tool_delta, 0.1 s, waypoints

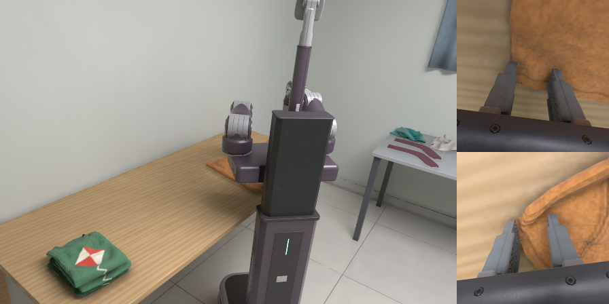R 360 905 1817, 2 100 -2, -70 0 -72, 35. L 97 903 1978, -17 97 17, -70 0 -72, 38. Base. Camera 920, 3 41 91, 100 -7 0

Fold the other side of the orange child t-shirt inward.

R500502503500500500496 L501503503500501500496 B500500499
